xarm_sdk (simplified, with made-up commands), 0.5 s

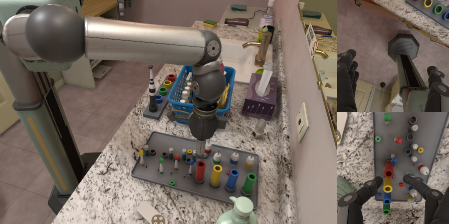R 551 -462 143, 0 4 -100, 21 98 4, 37, tips 0 -28 145, 23 103 129, 0 26 146, -23 103 129. L 302 205 345, 0 0 -100, 0 -100 0, 126, tips 0 76 145, 23 -74 147, 0 -74 147, -23 -74 147. Base. Camera 432 -914 670, 5 76 -64, 100 -6 0
right.set_servo_cartesian([550.7, -462.2, 143.2, 177.9, -0.5, 167.8])
right.set_gripper_position(249)
right.move_thumb(0.0, -28.2, 144.7)
right.move_index(23.0, 102.9, 128.8)
right.move_middle(0.0, 26.5, 146.3)
right.move_ring(-23.0, 102.9, 128.8)
left.set_servo_cartesian([301.7, 204.8, 344.6, -180.0, 0.1, 0.0])
left.set_gripper_position(850)
left.move_thumb(0.0, 75.7, 144.9)
left.move_index(23.0, -74.0, 146.6)
left.move_middle(0.0, -74.0, 146.6)
left.move_ring(-23.0, -74.0, 146.6)
base.move(0.0, 0.0, 0.0)

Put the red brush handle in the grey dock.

right.set_servo_cartesian([555.5, -474.2, 120.8, 177.9, -0.5, 167.3])
right.set_gripper_position(251)
right.move_thumb(0.0, -28.6, 144.4)
right.move_index(23.0, 103.2, 129.3)
right.move_middle(0.0, 26.8, 146.4)
right.move_ring(-23.0, 103.2, 129.3)
left.set_servo_cartesian([301.9, 204.3, 344.6, -180.0, 0.1, 0.0])
base.move(-0.1, 0.0, 0.0)
